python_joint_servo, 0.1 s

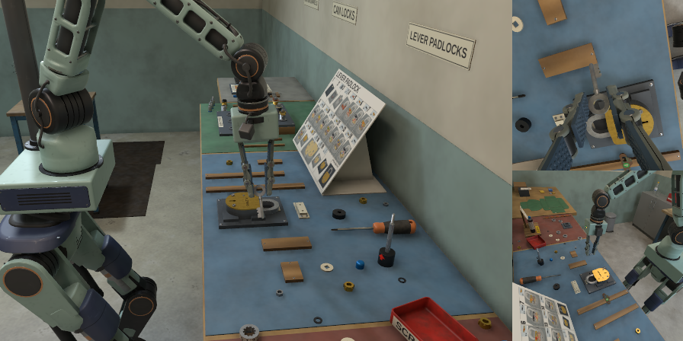R joints 39 22 21 107 -7 48 -104, 480 -167 134, 9 1 -100, -100 3 -9, 27. Torso joints 363. Base. Camera 362 -1042 590, 11 90 -43, 99 -12 1
arm.servo_j([0.681, 0.389, 0.364, 1.866, -0.124, 0.837, -1.811])
arm.gripper.move(0.027)
torso.move(0.363)
base.move(0.000, 0.000, 0.000)

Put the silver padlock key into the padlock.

arm.servo_j([0.785, 0.420, 0.426, 1.849, 0.027, 0.913, -1.954])
arm.gripper.move(0.022)
